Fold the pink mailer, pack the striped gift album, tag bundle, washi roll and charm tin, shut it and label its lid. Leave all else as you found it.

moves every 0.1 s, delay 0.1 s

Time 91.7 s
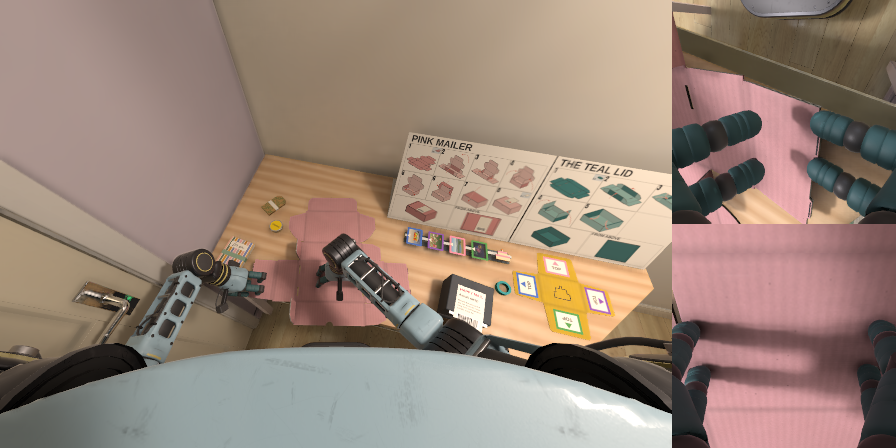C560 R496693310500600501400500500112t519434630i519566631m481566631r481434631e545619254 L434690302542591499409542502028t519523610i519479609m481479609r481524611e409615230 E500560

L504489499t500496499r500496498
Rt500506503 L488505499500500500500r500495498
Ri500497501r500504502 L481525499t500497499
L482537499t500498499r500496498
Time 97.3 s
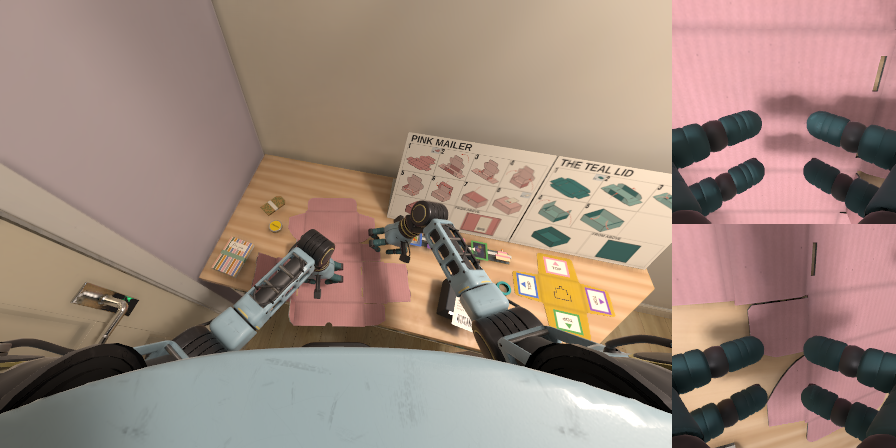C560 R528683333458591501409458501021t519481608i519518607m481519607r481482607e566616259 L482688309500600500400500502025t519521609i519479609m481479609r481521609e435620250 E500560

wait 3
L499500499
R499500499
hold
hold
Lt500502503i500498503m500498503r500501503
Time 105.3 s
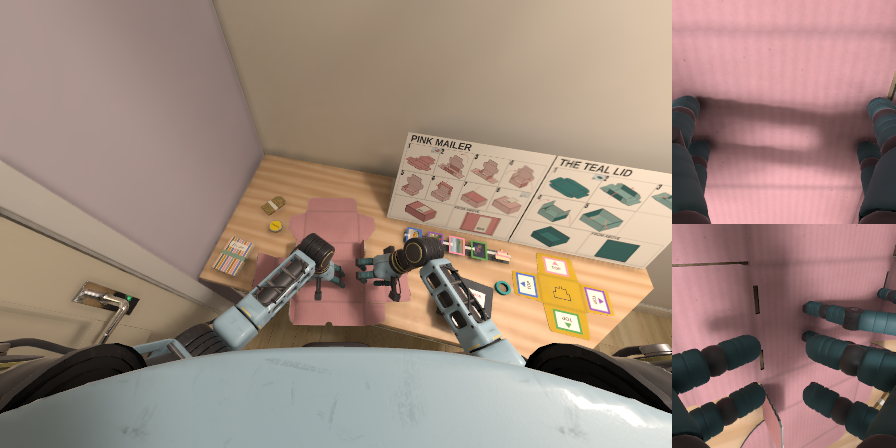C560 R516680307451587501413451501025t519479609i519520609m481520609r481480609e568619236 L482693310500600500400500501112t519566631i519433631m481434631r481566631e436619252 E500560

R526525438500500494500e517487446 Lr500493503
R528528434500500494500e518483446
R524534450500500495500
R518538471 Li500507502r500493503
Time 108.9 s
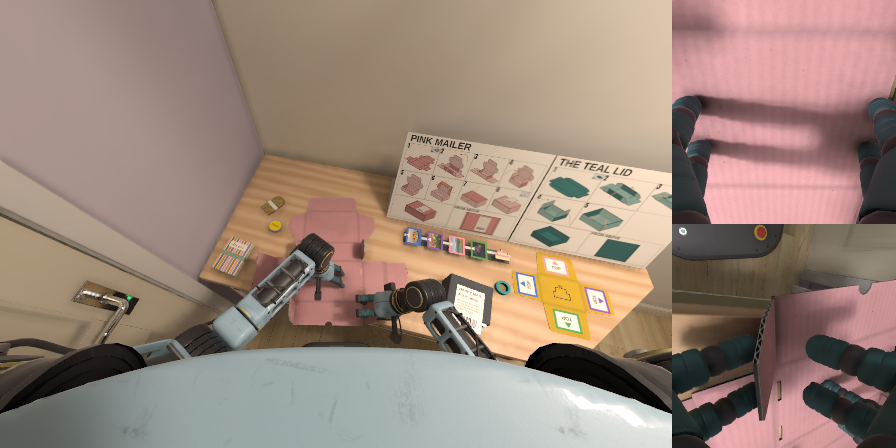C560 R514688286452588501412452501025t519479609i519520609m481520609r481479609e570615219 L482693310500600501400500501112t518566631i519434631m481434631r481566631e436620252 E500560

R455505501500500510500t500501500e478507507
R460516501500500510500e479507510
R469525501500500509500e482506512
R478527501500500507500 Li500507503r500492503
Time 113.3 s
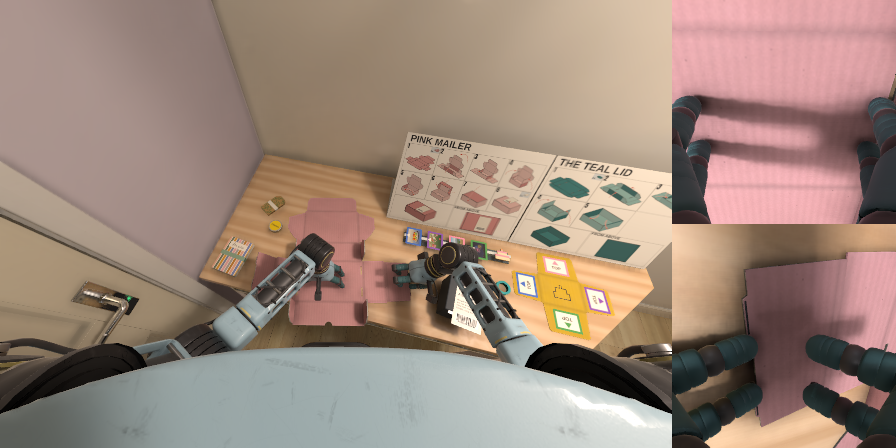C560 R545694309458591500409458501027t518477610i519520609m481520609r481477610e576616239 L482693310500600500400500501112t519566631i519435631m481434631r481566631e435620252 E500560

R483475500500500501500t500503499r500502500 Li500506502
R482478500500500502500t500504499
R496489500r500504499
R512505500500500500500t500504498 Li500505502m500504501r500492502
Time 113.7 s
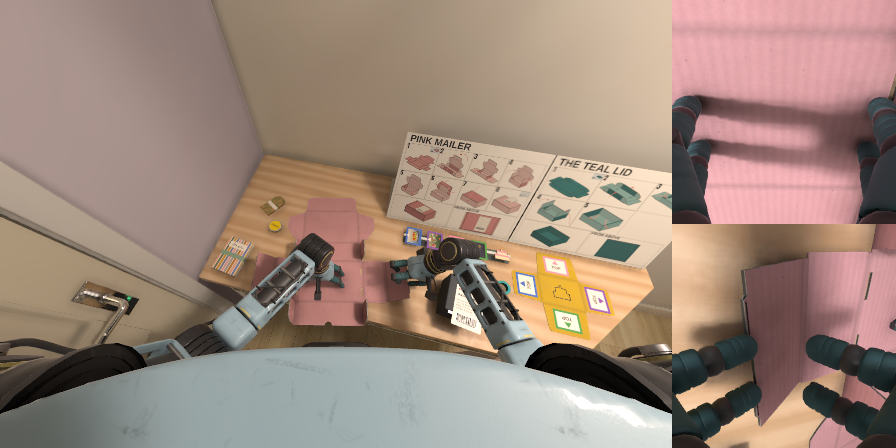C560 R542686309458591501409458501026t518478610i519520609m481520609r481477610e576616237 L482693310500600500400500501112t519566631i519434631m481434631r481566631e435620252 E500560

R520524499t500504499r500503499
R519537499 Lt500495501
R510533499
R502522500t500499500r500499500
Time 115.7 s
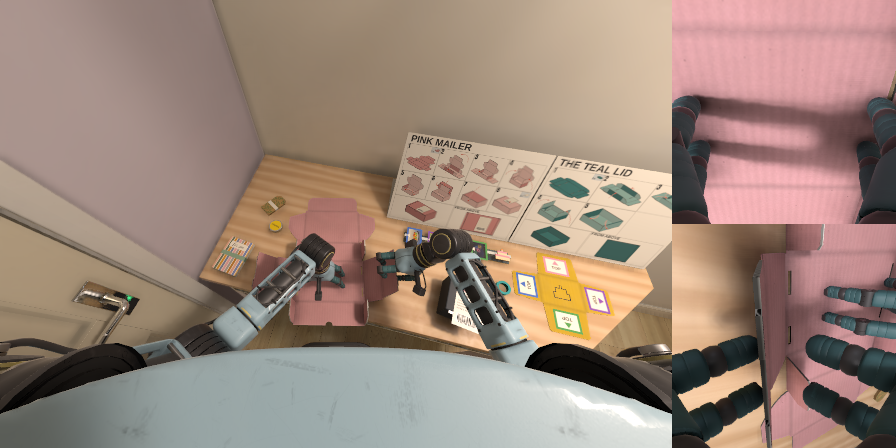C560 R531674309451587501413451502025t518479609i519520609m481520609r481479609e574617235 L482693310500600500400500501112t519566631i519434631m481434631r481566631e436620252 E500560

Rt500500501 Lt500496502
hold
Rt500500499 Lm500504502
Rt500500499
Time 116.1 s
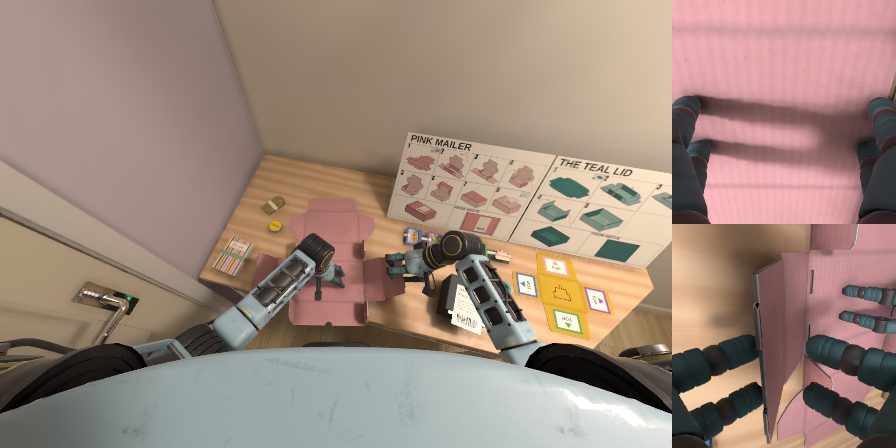C560 R536676309450587501413450501025t518479610i519520609m481520609r481479609e577616235 L482693310500600500400500501112t519566631i519434631m481434631r481566631e436620252 E500560

R502500500 Li500506502
R514497500e503499497
R525495500 Lt500496501
R525495500
hold
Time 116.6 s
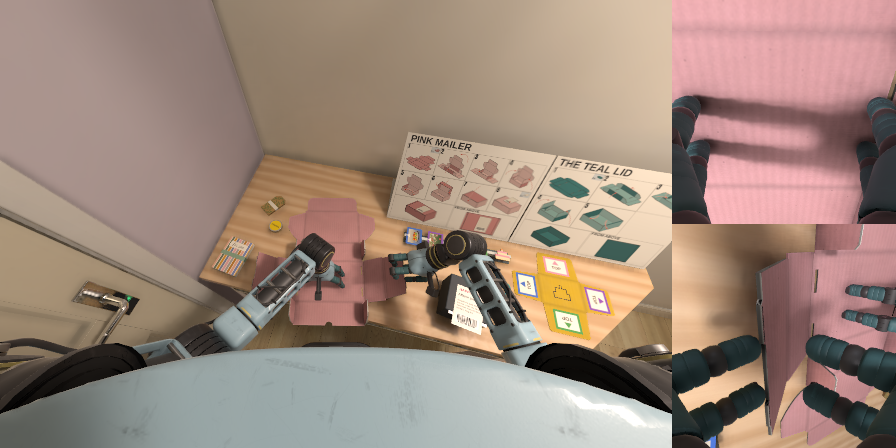C560 R539675309450587501413450501025t518479609i519520609m481520609r481480609e578616234 L482693310500600500400500501112t519566631i519434631m481434631r481566631e436619252 E500560

Li500506502
hold
hold
hold
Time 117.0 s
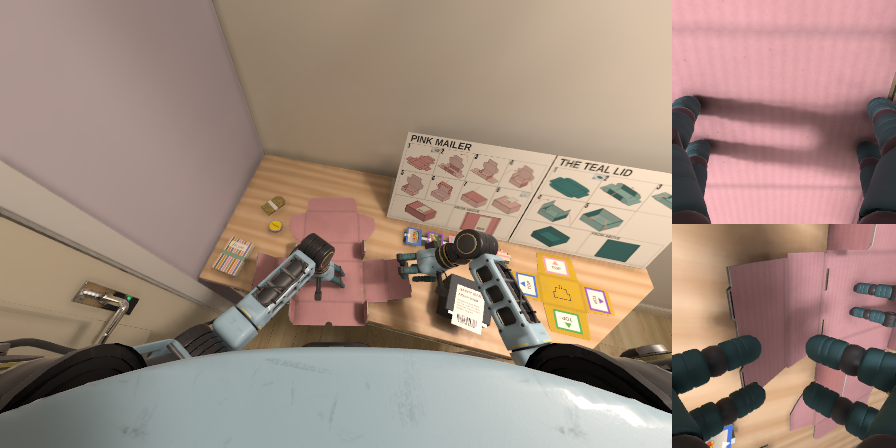C560 R543674309450587501413450501025t518479609i519520609m481520609r481480609e579615234 L482693310500600500400500501112t519566631i519434631m481434631r481566631e436620252 E500560

Rt500495507i500505507m500506507r500495507
Rt500482518i500519518m500519518r500481518
Rt500467522i500535522m500535522r500464522 Lt500497501
Rt500463514i500536516m500536516r500464516 Lm500505501
Rt500475505i500530506m500530506r500470506
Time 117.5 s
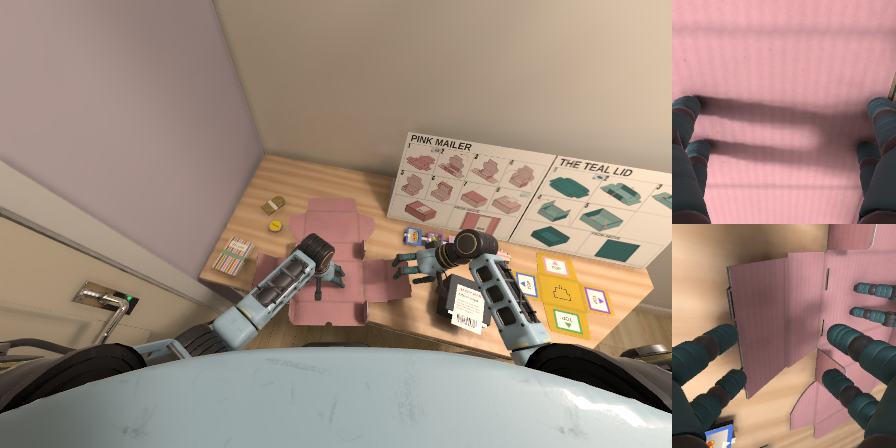C560 R543674309450587501413450501072t518455630i519543629m481543629r481457629e579615234 L482693310500600500400500501112t519566631i519434631m481434631r481566631e436620252 E500560

Rt500487500
Rt500494499 Lm500505502r500494503
Rt500497500
R498500499501500499500t500505500i500493500m500493500r500506500
R490500492505501497500t500512500i500487500m500487500r500512500 L498510499
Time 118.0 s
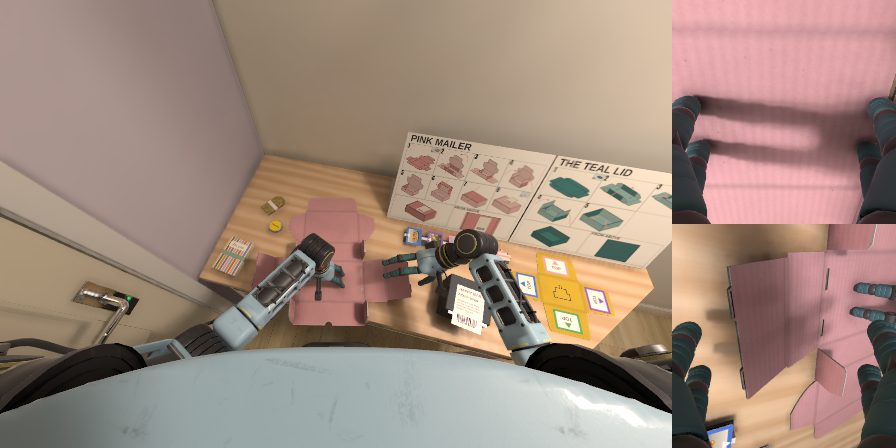C560 R543674309450587501413450501112t518434631i519566631m481566631r481434631e579615234 L482693310500600500400500501112t519566631i519434631m481434631r481566631e436619252 E500560

R481498484510502493500i500488500m500488500 L498512499r500493502
R473497477514503491500t500511500i500489500m500489500r500511500 Lt500496502
R469496474516503489500t500511500i500488500m500488500r500511500
R468495473517503489500t500512500i500488500m500488500r500511500
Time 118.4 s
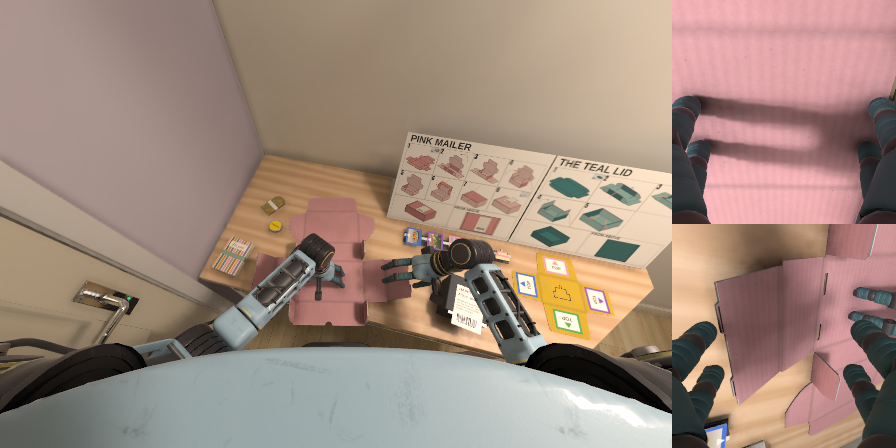C560 R539674306455589508411455499090t518447631i519553631m481553631r481446631e578614227 L482693310500600501400500501112t519567631i519434631m481434631r481567631e436619253 E500560

R466496473517503489500t500505501i500489500m500488500r500511500
R466496473517503490500t500497500i500489500m500489500r500511500
R467495474517503490500i500488500m500488500r500511500e473486453 Lr500492503
R468495474517503490500i500488500m500488500r500511500
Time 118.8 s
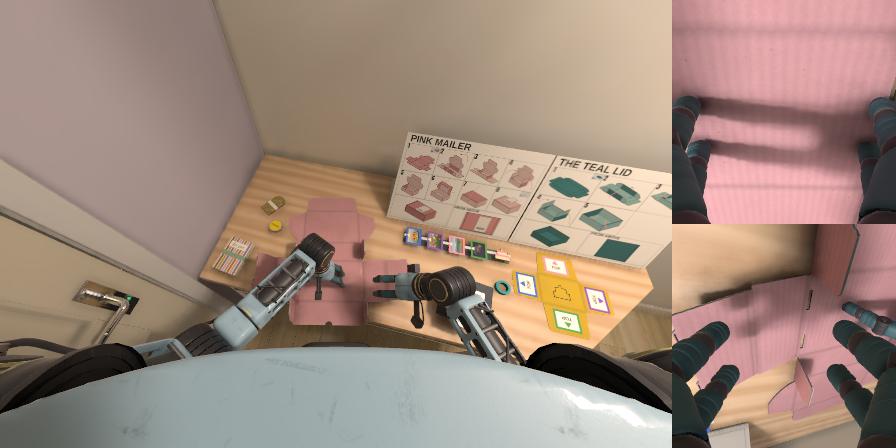C560 R530673297467591526406467495071t518453632i519540631m481540631r481458632e574612213 L482693311500600500400500501112t519567631i519434631m481434631r481567631e436619253 E500560

R468495474517503489500i500488500m500488500r500511500 Li500505503
R470497478516503490500i500489500m500489500r500512500 Lt500495502
R473500483514503491500i500494500m500494500r500507500 Lm500504503
R480505493511502493500i500495500m500495500r500506500
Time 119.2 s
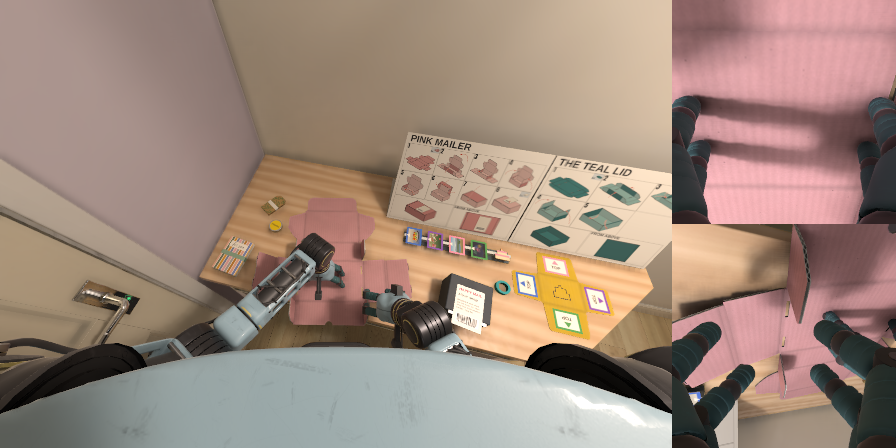C560 R520672289478588543403479493062t518449631i519527631m481527631r481471632e564606199 L482693311500600500400500501112t519566631i519434631m481434631r481566631e436619253 E500560

R486510503508501495500t500504500i500495498m500495498r500506498
R492515514t500515501i500482494m500482494r500519494 Li500506502m500505502
R496520521502501498500t500510500i500499500m500499500r500502500
R499522525t500511500i500503501m500503501r500498501 Lm500505501
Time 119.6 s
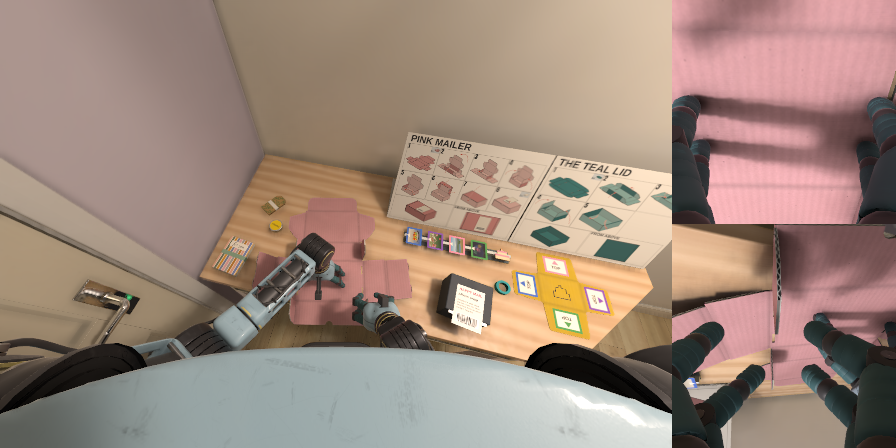C560 R515674289484584552401486493049t518453631i519519630m481519630r481480630e557604196 L482693311501600501400500501112t519566631i519434632m481434632r481566631e436620253 E500560

R500522525t500511499 L498513499
R501516519t500512500 Li500506501
Rt500512500
Rt500505499i500493498m500493498r500507498 Lt500495501
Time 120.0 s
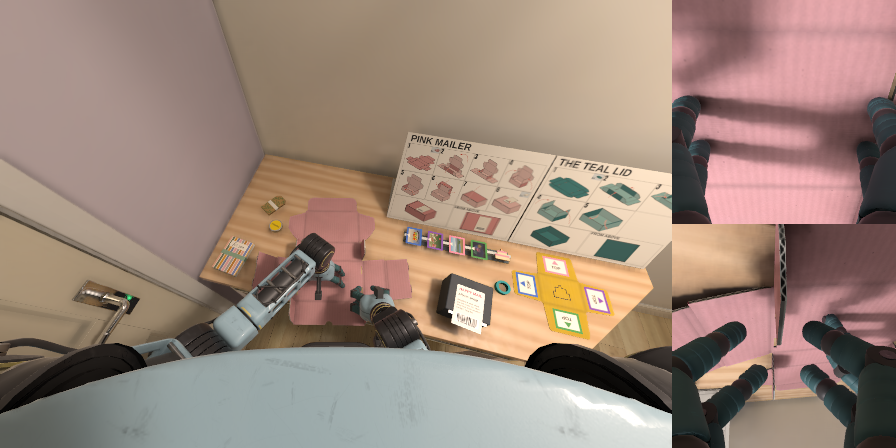C560 R515680295485583553401487493036t518468631i519521631m481521631r481479631e555609202 L482693311500600500400500501112t519566631i519434631m481434631r481566631e436619253 E500560

Rt500514496i500477491m500477491r500523491
Rt500503499i500497499m500497499r500503499
Rt500511498i500491497m500491497r500509497
Rt500497502i500514504m500514504r500486504 Li500506503
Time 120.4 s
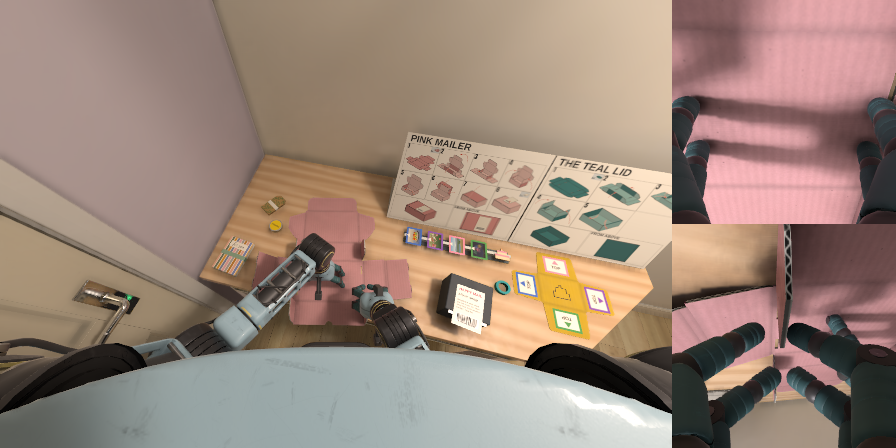C560 R515681296485584553401487493011t518481629i519508626m481508626r481492627e555610203 L482693311500600501400500501112t519566631i519434630m481433631r481566631e436620253 E500560

Rm500512504 Lt500496502m500506502
R499501503
Ri500506502
hold
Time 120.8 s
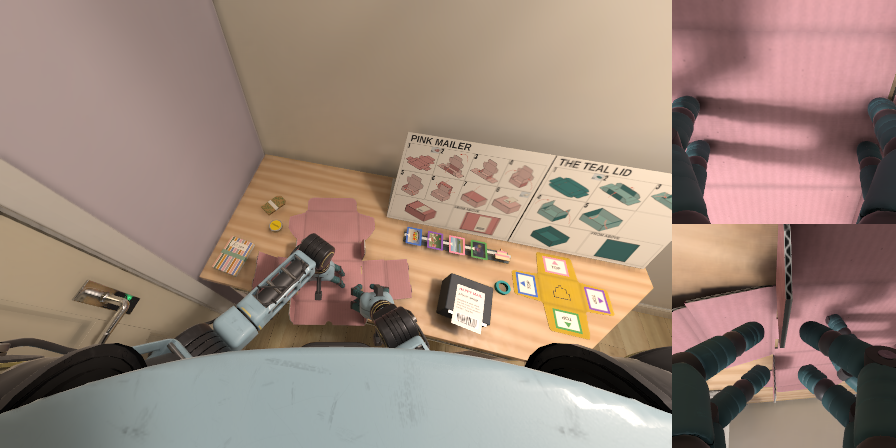C560 R515681296485584553401487493025t518478631i519520630m481520631r481480630e555610203 L482693311500600501400500501112t519566631i519434631m481434631r481566631e436620253 E500560

hold
Li500507503r500493502
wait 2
R500500479t500505500i500495500m500494500r500504500
R499499460
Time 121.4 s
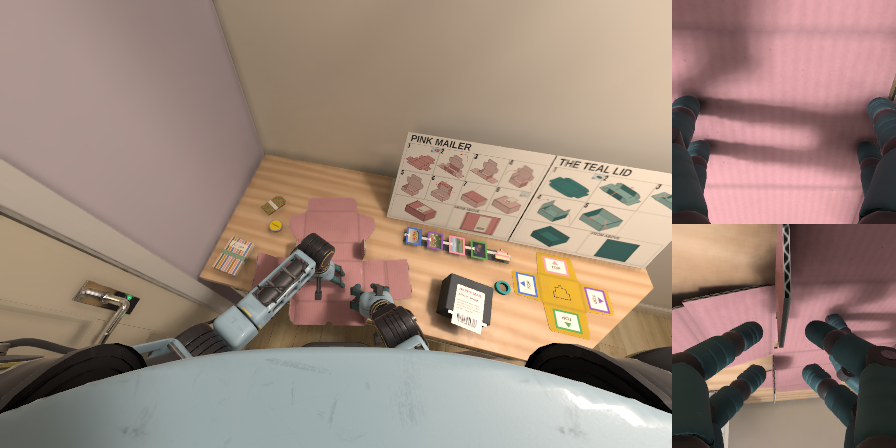C560 R515681297485584553401487493028t518478631i519522631m481522631r481478631e554610203 L482693311500600500400500501112t519566631i519434631m481434631r481566631e436619253 E500560

R499500459i500495500r500504500
R499501474t500505500i500495500m500494500r500504500
Ri500495500m500494500r500504500 Lr500493503
Rt500505500i500495500m500494500r500504500
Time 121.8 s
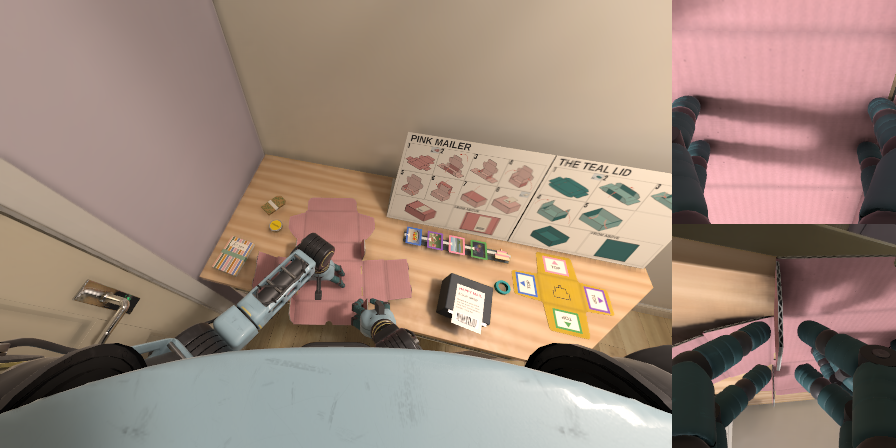C560 R515681286485583553401487493016t518484631i519516631m481515631r481483631e555604196 L482693311500600500400500501112t518566631i519434631m481434631r481566631e436620254 E500560

Rt500505500i500495500m500494500r500504500
R500501501t500505500i500495500m500494500r500504500 Li500507502
Rt500505500i500495500m500494500r500504500
Rt500505500i500495500m500495500r500504501
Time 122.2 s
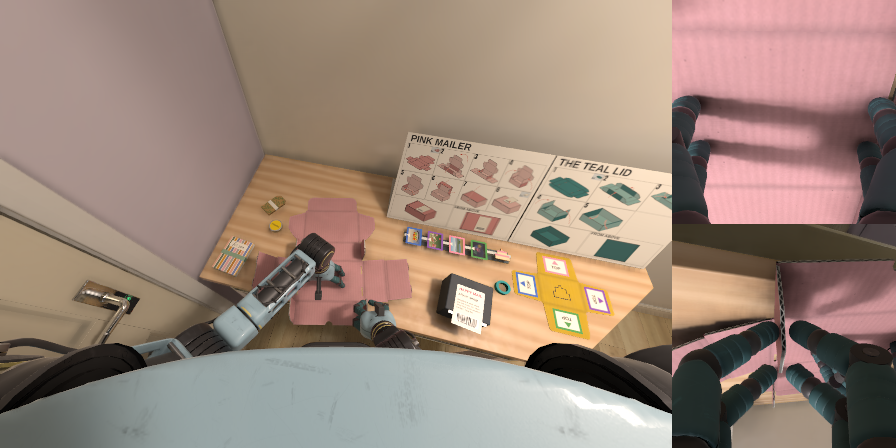C560 R515681285485583553401487493005t518490631i519511631m481508631r481487631e555604195 L482693311500600500400500501112t519566631i519434631m481434631r481566631e436619253 E500560

Rt500505500i500495500r500504501
Rt501500500i500497500m500499500r500504501 Lr500492503
Rt500499499i500500499m500499499r500506499
Rt500508497i500490495m500489495r500509496
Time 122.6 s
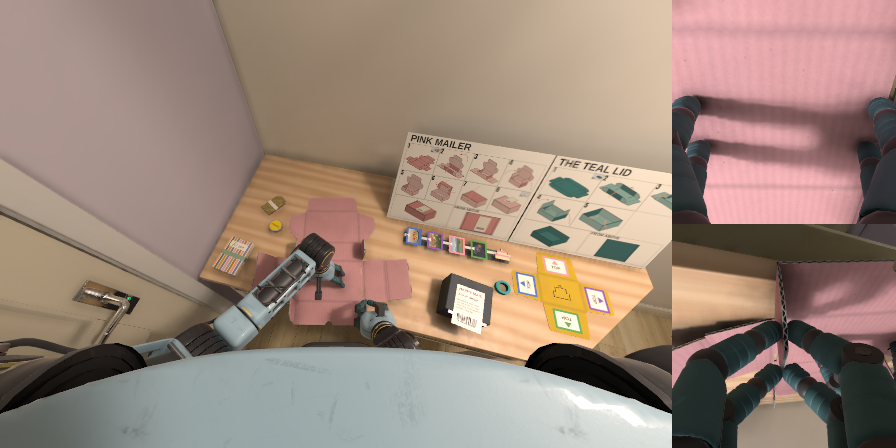C560 R515681285485583553401487493001t519491632i519508632m481506632r481491632e555604195 L482693311500600501400500501112t519566631i519434631m481434631r481566631e436620253 E500560

Rt500519491i500475485m500475485r500523486 Lm500506503
Rt500526484i500463473m500464472r500534474
Rt500527482i500461469m500464470r500535472 Lt499495503
Ri500462470 Li500507503
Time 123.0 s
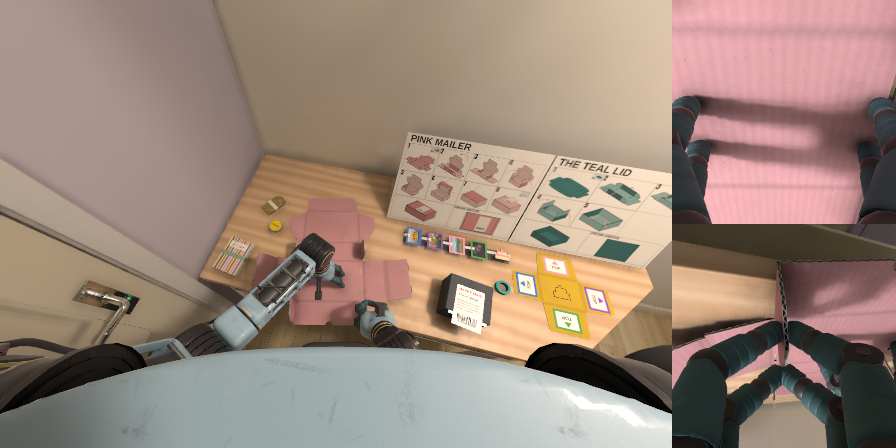C560 R515681285485583553401487493000t519494631i519507631m481502630r481494630e555604195 L482693311500600501400500501112t519566631i519434631m481434631r481566631e436619253 E500560

Rt500526483 Lm500506502
Lt500495502
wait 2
R499497506496500500500e499504505 Lt500495501
R500494513492500500500e500509512
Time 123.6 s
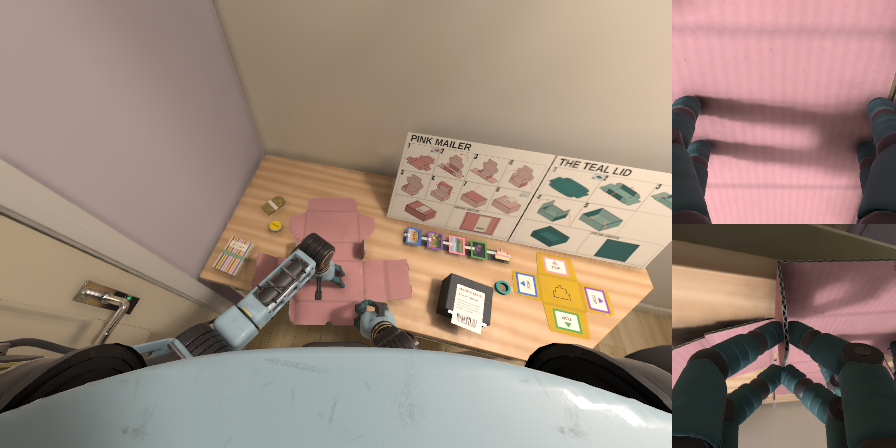C560 R515681285485583553401487493000t519494630i519506631m481503630r481493631e555604195 L482693311500600500400500501112t518566632i519434631m481434631r481566631e436619253 E500560

R500490524486500500500e499520526
R500489534481500501500e495529541 Lt500495501m500506502
R500492544477500501500e488535556
R500497551475500501500
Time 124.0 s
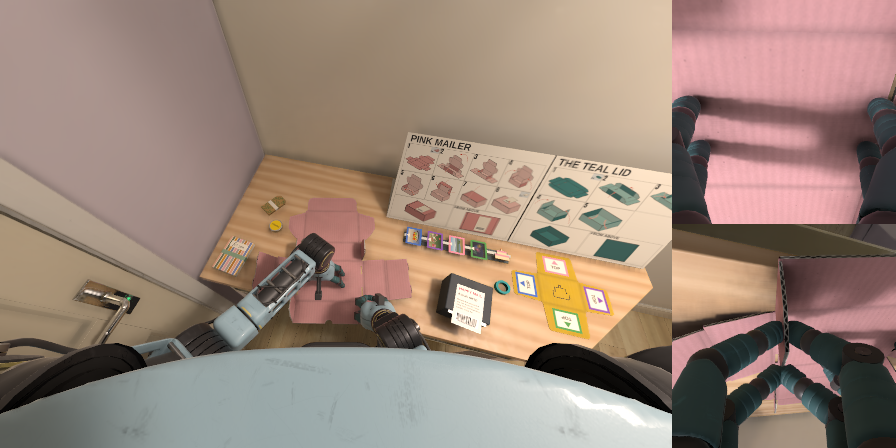C560 R515679289486589543401486495000t519495630i519507631m481503630r481493631e555608201 L482693311500600501400500501112t518566631i519434631m481434631r481566631e436620254 E500560

R500505553474499501500
R500514552475499501500t499524485
R500520544478499501500t499525484
R500523535482500500500 L498509499
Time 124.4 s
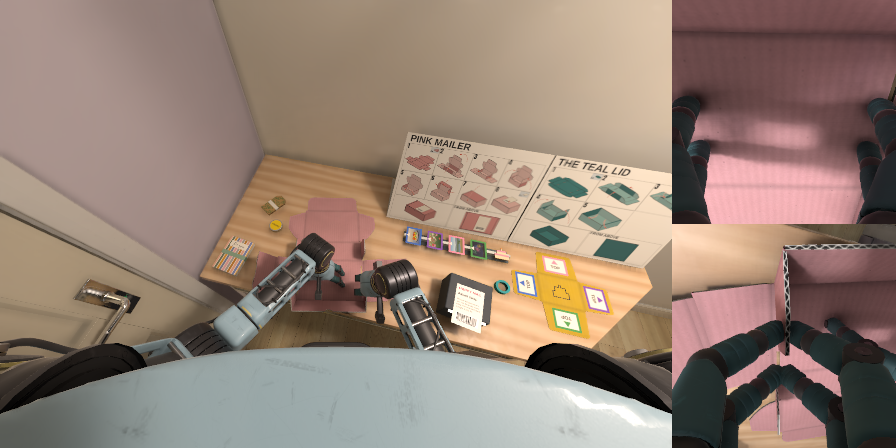C560 R515679303485597517401484499000t519495630i519507631m481503630r481493631e549619223 L482694312500600501400500501112t518566631i519434631m481434631r481566631e436620254 E500560

R500519523488500500500 L498489498m500506502
L498466497t500495503
L499444497i500507502
L500431493t500502500i500499500m500499500r500502500
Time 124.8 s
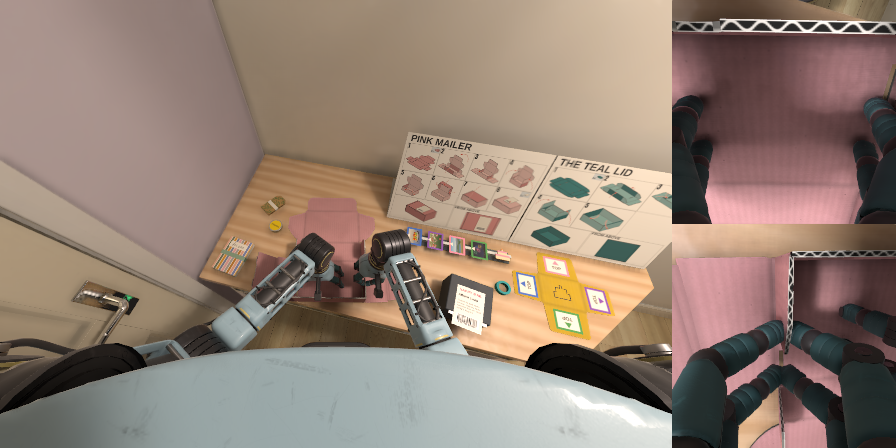C560 R515683309484599498401484501000t520495630i519507631m481503630r481493631e546620237 L482691309500600500400500501109t518562632i519438633m481437632r481562633e435620251 E500560

L500444475t500504498i500495498m500496499r500505498e492501481
L499466458t500504498i500494498r500506498e489502469
L499496452m500497499r500504498e488502464
L499521458m500498499e490501468
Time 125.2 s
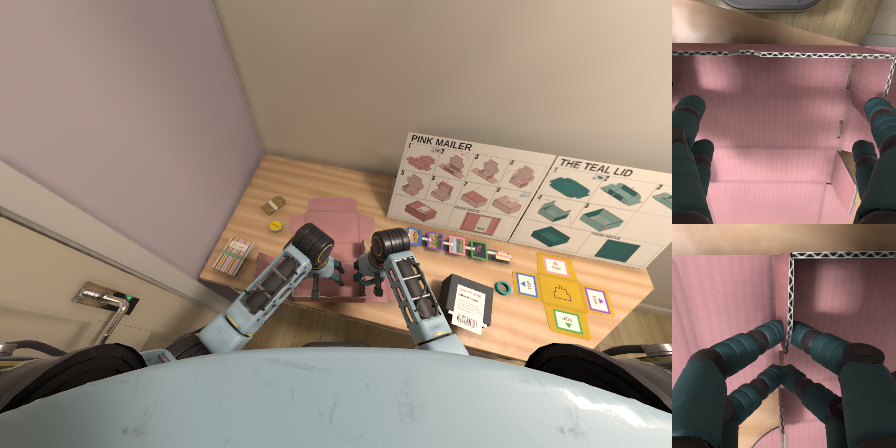C560 R515684309484599498401484501000t520495630i519507631m481503630r481493631e546620238 L482673304500600501400500501112t518565632i519436632m481436632r481564632e432620246 E500560

L500544474t500501500
L501558489
L501552499
L501539503
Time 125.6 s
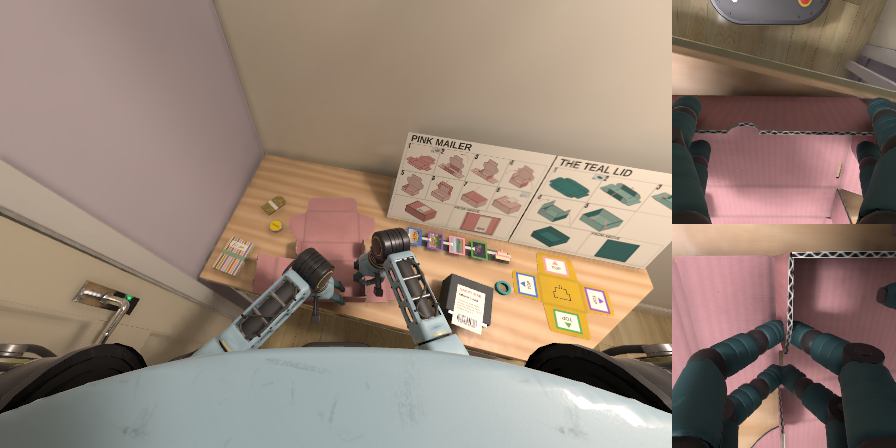C560 R516684310484599498401484501000t520495630i519507631m481503630r481493631e546620239 L482683294500600500400500501112t518566631i519434631m481434631r481566631e430621239 E500560

L501527503
L500522502
L500516501
L499511500
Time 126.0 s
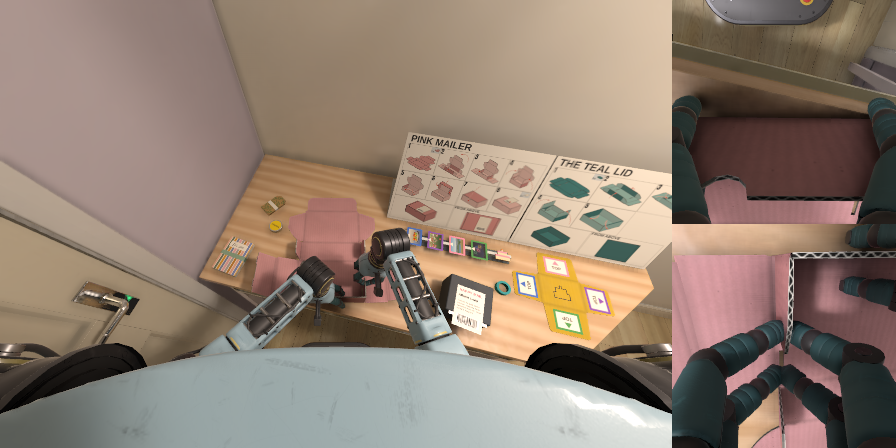C560 R515684309484599498401484501000t520495630i519507631m481503630r481493631e546620238 L482693295500600500400500501112t518566631i519434631m481433631r481567631e432621241 E500560

hold
Lr500498501
hold
Lr500497502
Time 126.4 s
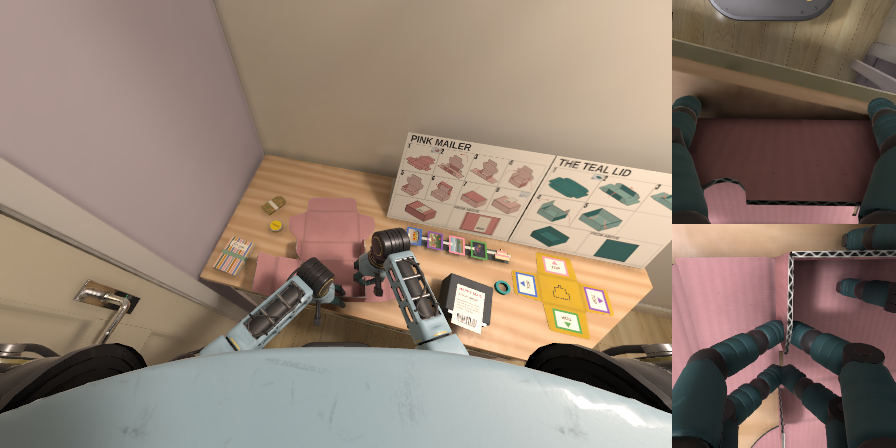C560 R515684310484599498401484501000t520495630i519507631m481503630r481493631e546621239 L483694296501600502400501501112t518566631i519434631m481434631r481568630e432621241 E500560

Rt499519489i500469480m500471480r500529481
R499504503t500507497i500488495m500489495r500511495 Lr500496502
R499502502t500499500i500501500m500501500r500499500 Li500499499
Rt500497500i500503500m500503500r500497500 Lm500501501
R500500501t500495500i500504499m500505499r500495499 Lr500495502
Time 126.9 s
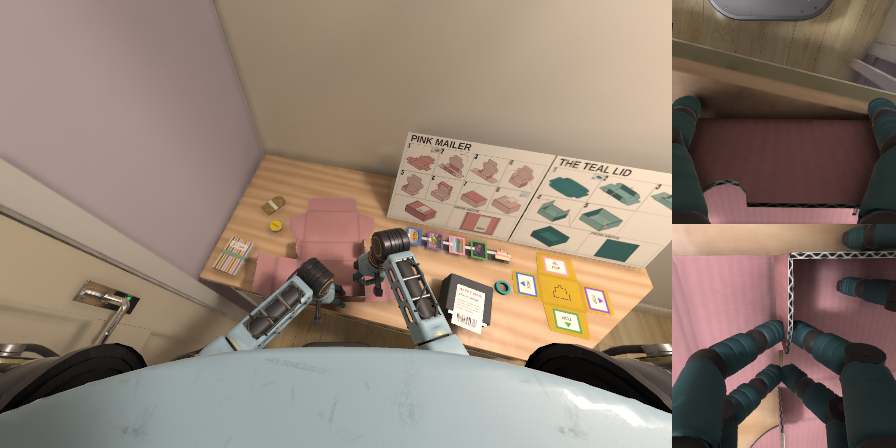C560 R515684310484599499401484501000t520494630i519509632m481504631r481491631e546621239 L483694296501600502400501501112t518566631i519434631m481434631r481568631e432621241 E500560

R500497502t499486501i500512499m500514500r500490500
R500493505t499485501r500490500
R500488518t499491501i500508500 Lr500495502
R501484534i500502500m500505500
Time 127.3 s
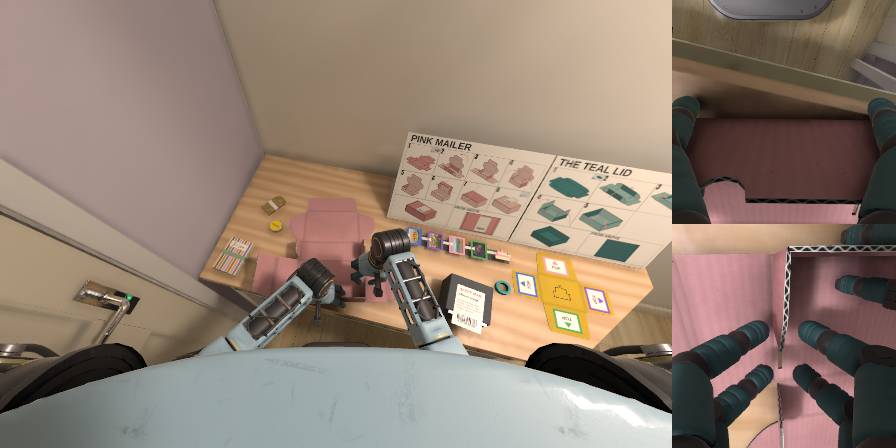C560 R515682310484599500401484501023t519480631i519519631m481516631r481483631e546621238 L483694296501600502400501501112t518566631i519434631m481433631r481567631e431621241 E500560

R501487547m500503500e492496541 Lr500494502
R501493553
R501507552 Lm500502501
R501517548 Lr500494503
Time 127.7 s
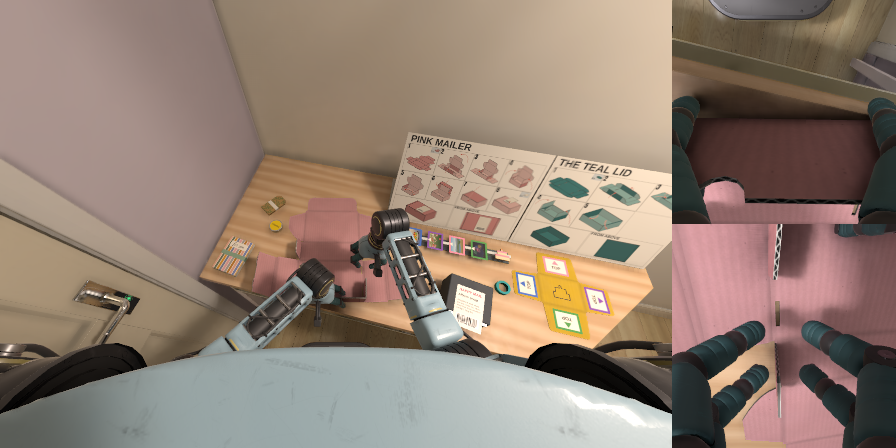C560 R516679323484599500401484501024t519480631i519520631m481520631r481480631e545620248 L483694295501600502400501501112t518566631i519434631m481433631r481567630e431621241 E500560

R501518534 Li500500501
R501512520 Lr500493503
Li500501501
Lt501499499m500502501
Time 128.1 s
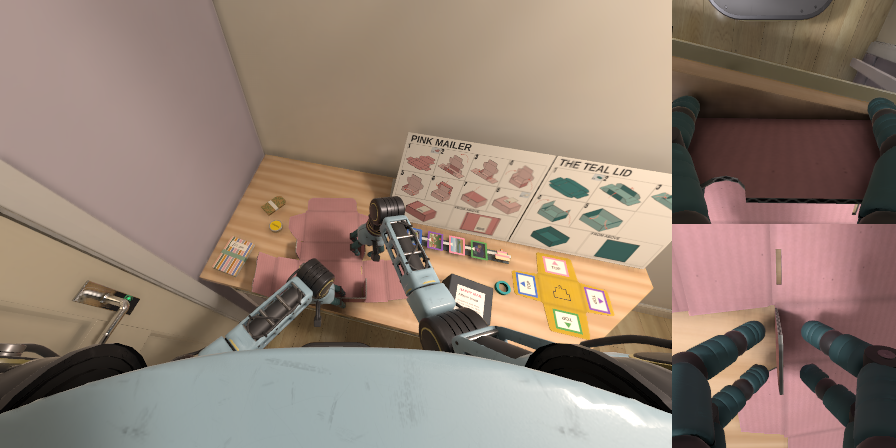C560 R516683333484599500401484501024t519480631i519520631m481520631r481480631e543617261 L483694295501600502400501501112t518566631i519433631m481434631r481567631e431621240 E500560

Li500501500
Lm500503501r500492503
hold
Lt500501500
Rt500505500i500495500m500495500r500505500 Lr500491503
R500500501500501500500 Li500501500
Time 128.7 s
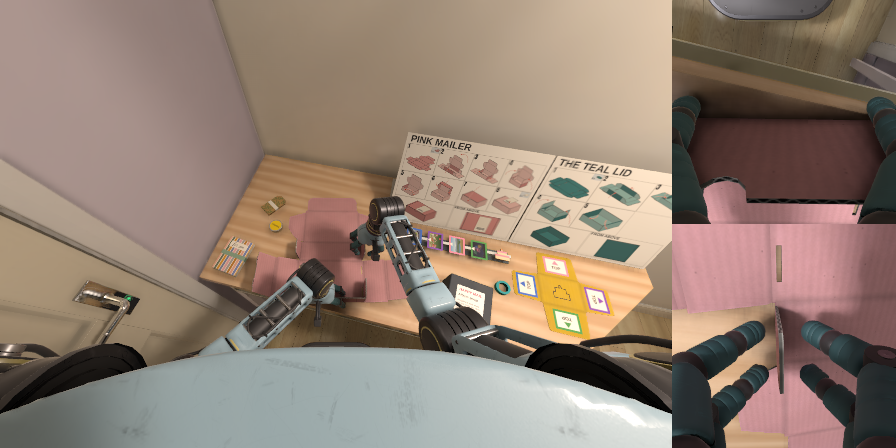C560 R516684334484599500401484501024t519480631i519520631m481520631r481480631e543617261 L483694295501600502400501501112t519565631i519434631m481434631r481567631e431621241 E500560

Rt500505500m500495500
R500501501t500505500i500495500m500495500r500505500 Lt499501500
Rt500505500i500495500m500495500r500505500 Lr500490504
Rt500505500m500495500r500505500
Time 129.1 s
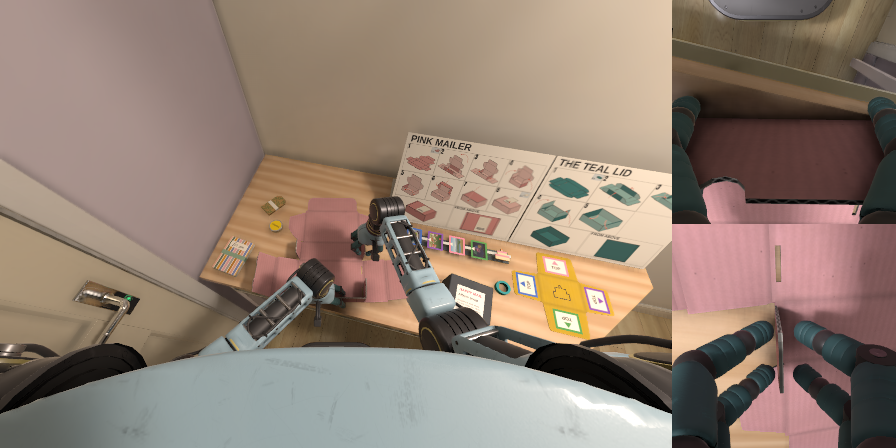C560 R516683334484599501401484502011t519486631i519514631m481514631r481486631e543617261 L483694295501600502400501501112t519566631i519434631m481433631r481567630e431621241 E500560

Rt500505500i500495500m500495500r500505500
Rt500505500i500495500m500495500r500505500 Lt500500501m500504502
Rt500505500m500495500r500505500
Rt500501500i500495500m500497500r500505500 Li500501501r500489504
